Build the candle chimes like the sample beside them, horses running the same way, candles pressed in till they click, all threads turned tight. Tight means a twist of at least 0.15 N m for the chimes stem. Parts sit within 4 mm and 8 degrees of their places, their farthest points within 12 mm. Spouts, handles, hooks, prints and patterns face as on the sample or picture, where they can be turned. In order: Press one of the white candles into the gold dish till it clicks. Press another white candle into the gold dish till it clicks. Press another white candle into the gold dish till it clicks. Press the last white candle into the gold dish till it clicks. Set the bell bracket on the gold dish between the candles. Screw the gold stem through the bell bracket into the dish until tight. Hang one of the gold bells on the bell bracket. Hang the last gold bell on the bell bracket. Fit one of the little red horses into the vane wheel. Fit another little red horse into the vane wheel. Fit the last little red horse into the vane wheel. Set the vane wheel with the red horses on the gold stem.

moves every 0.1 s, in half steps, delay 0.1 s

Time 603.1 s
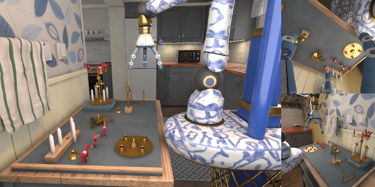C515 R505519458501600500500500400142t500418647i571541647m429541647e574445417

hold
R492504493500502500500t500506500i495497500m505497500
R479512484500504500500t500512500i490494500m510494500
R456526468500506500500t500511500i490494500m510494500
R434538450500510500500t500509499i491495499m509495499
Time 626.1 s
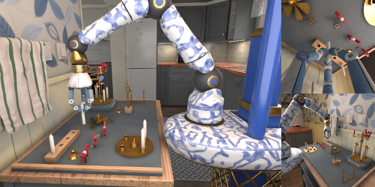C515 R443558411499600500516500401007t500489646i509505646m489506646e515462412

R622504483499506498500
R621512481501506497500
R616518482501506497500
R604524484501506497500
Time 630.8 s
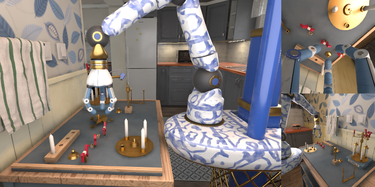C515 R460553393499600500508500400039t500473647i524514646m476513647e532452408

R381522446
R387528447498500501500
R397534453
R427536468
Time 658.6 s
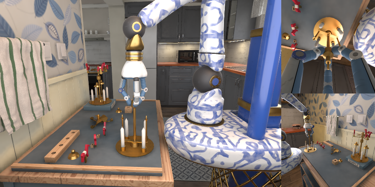C515 R494546394499600500596501471019t500483646i515509646m486508646e563445414

R500506500500440500500
R500504500502442499500
R502502499500462500500
R502502499500486500500t500512495i489489493m516496493
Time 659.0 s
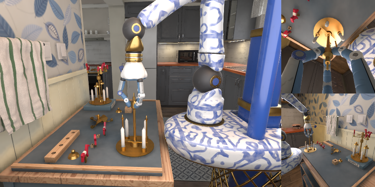C515 R494547394500600500600500510019t500483646i513510645m484506646e562445414

hold
Rt500512494i489488493m517497492
R502502499500504500500
R502502499500528500500i491488493m517498493
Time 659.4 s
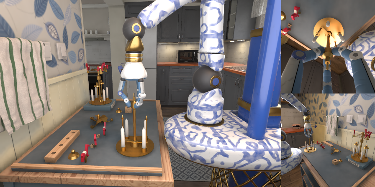C515 R494547394500600500599501512018t500483646i513510645m484506646e562445414

R500502500500556500500
R500502500499584498500t500513494i489487492m518497492
R500502500499606498500i486488491m517494492
R500500500499616498500t500514493i483489490
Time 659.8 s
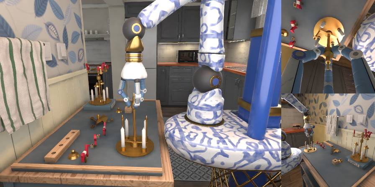C515 R494547394500600500595500468018t500483646i517507646m487509645e562445414

R501500502499616498500m514492492
R501500502499616498500i483491491
R500500500500616500500
R500500500500616500500
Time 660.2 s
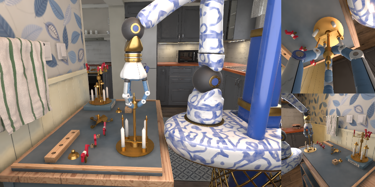C515 R493547394500600500539500408018t500483646i517507646m487509645e562445414

R501500502498614501500
R500500500497612499500t500513494m513492492
R502500499497614499500
R502500499498614501500
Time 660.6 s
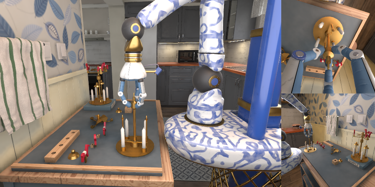C515 R493547394500600500458500409018t500483646i517508646m487509645e562445414

R502500499500614500500
R502500499499614498500
R500500500497614499500
R500498500498614501500
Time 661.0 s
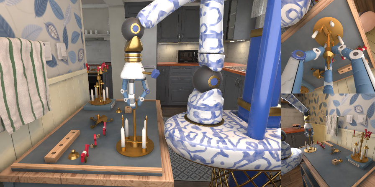C515 R493547394501600500404501471018t500483646i516508646m487509646e562445414

R499498498498614501500
R499498498500614500500
R499498498500614500500t501513494i483491491m513491493
R500498500498614501500
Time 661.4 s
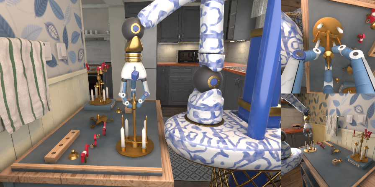C515 R494547394501600500414500551018t500483646i516508646m487509646e562445413

R500498500498614501500
R500498500498612501500
R500498500500614500500
R500498500500614500500t501512494i485492492m512492493
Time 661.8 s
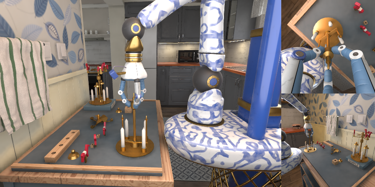C515 R494547394500600500480500598018t500483646i516508646m486508646e562445413

R500498500498612501500
R500498500498614501500t501512494m512493493
R500498500500612500500t501512494i486492492
R498498501500596500500t501512494
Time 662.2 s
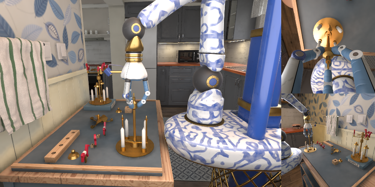C515 R494547394500600500559500581019t500483646i516508646m486508646e562445413

R498498501500576500500t501512494
R500498500500542500500
hold
R501498502t501512494i485491492m513492493
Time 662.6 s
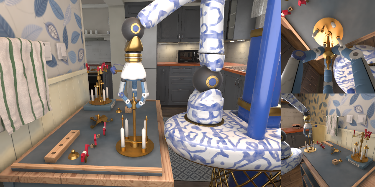C515 R494547393500600500588500547019t500483646i516509646m486508646e562445413

hold
Rt501510496i488493494m510494495
Rt500503498i496498498m504498498
R500500500500496500500t500499500i501500500m500501500
R498500501500472500500t500499500i501501500m499501500
R498500501500444500500t500499500i502501500m498501500
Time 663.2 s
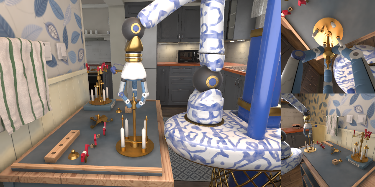C515 R494547394500600500588500548021t500481646i517509646m485508646e562445413

R500500500500416500500t500498500i502501500m498501500
R500500500500398500500t500497500i503501500m498502500
R500498500500388500500i502501500
R500500500500386500500t500498500m498502500
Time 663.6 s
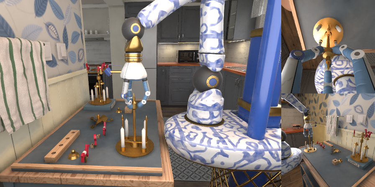C515 R493547394500600500549500587026t500479646i519510646m483510646e562445413

R500500500501386502500t500498500i501501500m498501500
R500500500501386502500m498501500
R500498500502386499500
R500500500502386499500
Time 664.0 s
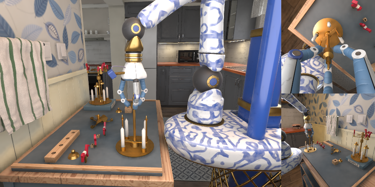C515 R493547394500600500468500595030t500477646i520511646m480511646e562445413

R500500500500386500500
R500500500500386500500
R500500500503384501500
R500500500503386501500
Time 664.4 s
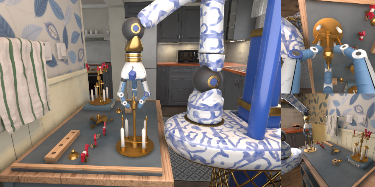C515 R494547394500600500408500540031t500476646i520511646m480512646e562445413

R500498500502386499500
R500498500500386500500
R500500500500386500500
R500500500502386499500
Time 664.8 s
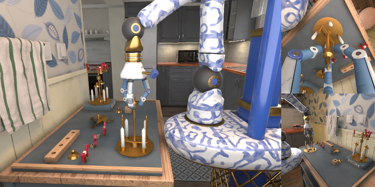C515 R493547393500600500409500459031t500476646i520512646m480512646e562445414

R500500500502386499500
R500500500500386500500
R501500502501386502500
R500500500503384501500
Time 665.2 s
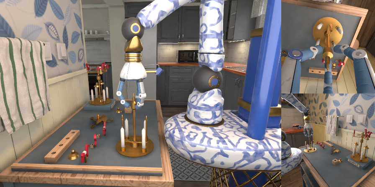C515 R493547393500600500468500405031t500476646i520512646m480512646e562445414

R500500500503386501500
R500500500500386500500
R500498500500388500500
R500498500502386499500
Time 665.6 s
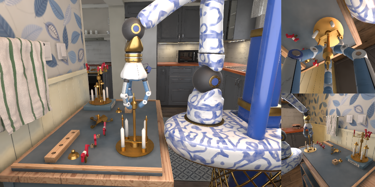C515 R493547394500600500549500413031t500476646i520512646m480512646e562445414

R500500500503386501500
R500500500501388502500
R500500500500404500500
R500500500500428500500
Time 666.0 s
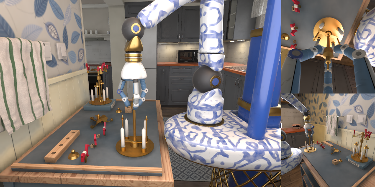C515 R493547394500600500598500478031t500476646i520512646m480512646e562445414

R500500500500458500500
R500498500500484500500
hold
R500500500
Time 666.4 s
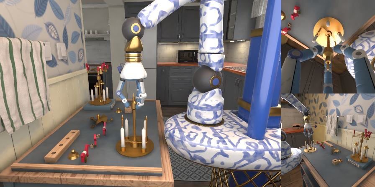C515 R493547394500600500599500513031t500476646i520512646m480512646e562445414

Rt500502500i498499500m502499500
Rt500505500i496498500m504498500
R498500501
Rt500502500i498499500m501499500
R500500500500504500500t500507497i491495496m510494496
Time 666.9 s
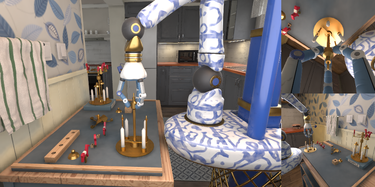C515 R493547394500600500599500512025t500480646i518510646m482510646e562445414

R500500500500528500500t500515493i481489489m519489489
R500500500500556500500t500512495i485491492m515491492
R500498500500584500500t500511495i485492492m514492492
R500498500500604500500t500512494i483491491m515491491
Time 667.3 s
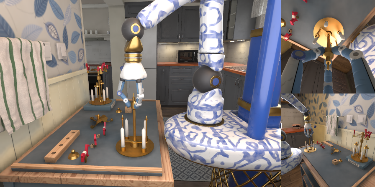C515 R493548394500600500600500492019t500483645i515509646m485509645e561445414

R500498500498612501500t500513494i482490490m517490490
R500498500498614501500t500514493i481489489m518489489
R500498500499614498500
R500498500499614498500
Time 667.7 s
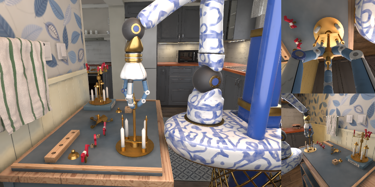C515 R493548394500600500565500424018t500483646i515509645m486508645e562445414

R500498500498616501500i482490490m517490490
R500498500498614501500
R500498500497612499500
R500498500499614498500t500513494i483491490m516491491
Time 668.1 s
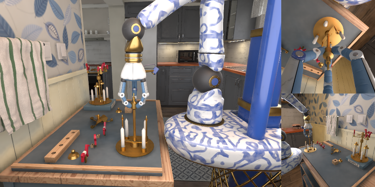C515 R493548394500600500487500401018t500483646i515508646m486508645e562445414

R500498500500614500500
R499498498500616500500t500512494i484491491
R500498500498614501500m515491491
R500498500498614501500
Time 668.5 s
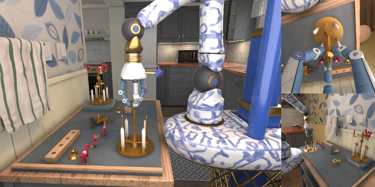C515 R493548394500600501418501443018t500483646i515509646m485508646e561445413

R500498500498614501500
R500498500498612501500
R500498500498614501500
R500498500498614501500
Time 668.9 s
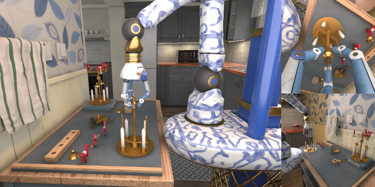C515 R493548394500600500402500522019t500483646i515509646m485508646e562445413

R500498500497614499500
R500498500499614498500
R500498500500612500500
R500498500500614500500
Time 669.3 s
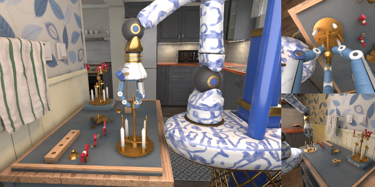C515 R493548394501600500451500587019t500483646i515509646m485508646e562445413

R500498500498616501500
R500498500498614501500
R500498500500612500500
R500498500500610500500
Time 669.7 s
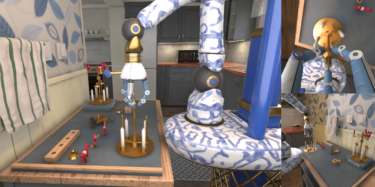C515 R493548394500600500532500595019t500483646i515509646m485508646e562445413

R500498500500596500500
R500498500500574500500
R500498500500542500500
hold
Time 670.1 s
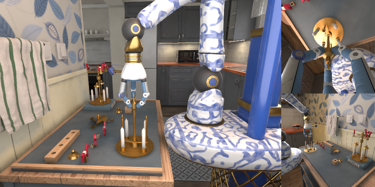C515 R493548394500600500585500553019t500483646i515509646m485508646e562445413

R500498500500502500500
R500498500500500500500
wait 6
Rt500506497i492495496m508496496
R500496500500496500500t500499500i499500500m501500500
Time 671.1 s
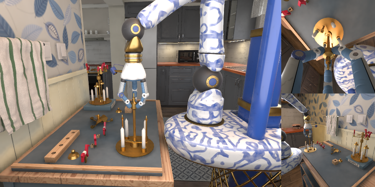C515 R493548394500600500588500547019t500483646i515509646m485508646e562445413

R500498500500472500500i501500500m499500500
R500498500500444500500t500499500i501501500m499501500
R500498500500416500500t500498500i502501500m499501500
R500498500500396500500t500497500m498502500
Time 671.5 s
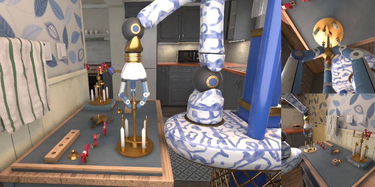C515 R493547394500600500577500564022t500481646i517510646m483509646e562445413

R500500500501388502500t500498500i502501500
R499500503501388502500m498501500
R501500502502388499500t500499500i502501500m498501500
R500500500502386499500t500498500m498501500
